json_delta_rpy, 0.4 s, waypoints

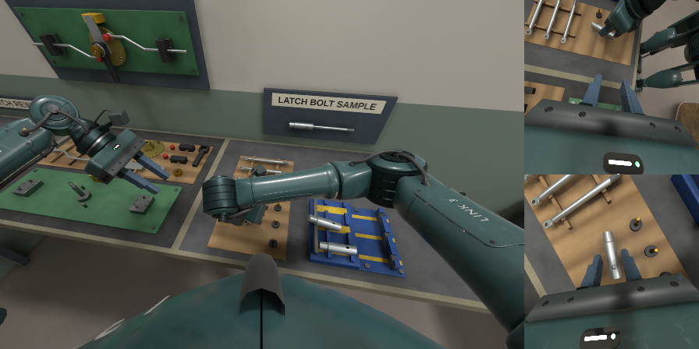R 422 25 32, 45 -23 -86, -47 -88 -1, 34. L 420 240 150, -12 -66 -74, -99 17 0, 34. Base. Camera 110 0 494, 70 0 -72, 0 -100 0

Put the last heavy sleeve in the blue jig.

{"right": {"position": {"x": -0.2, "y": 0.1, "z": -9.0}, "rotation": {"roll": 0.0, "pitch": 0.0, "yaw": 0.5}, "grip": 0.00}, "left": {"position": {"x": 0.0, "y": -0.1, "z": 0.0}}}
